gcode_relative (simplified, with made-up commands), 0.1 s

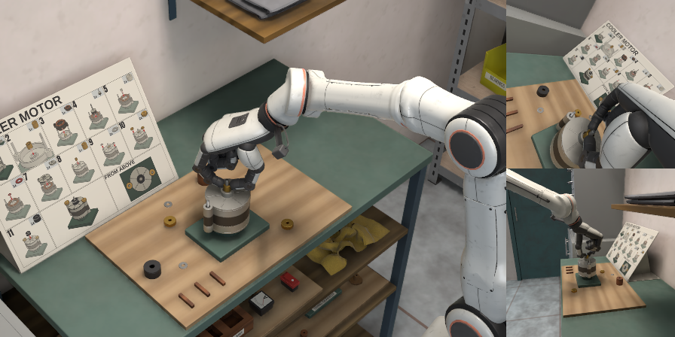R 648 -14 141, 3 1 -100, 91 42 3, 1, tips 24 51 154, 26 81 156, 9 64 89, -14 61 80, -31 59 72. Camera -165 944 1325, 46 -59 -67, -78 -63 2

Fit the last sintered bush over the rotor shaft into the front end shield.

G91 G1 X0.4 Y0.5 Z-0.3 A0.0 B0.0 C0.0 S0.2
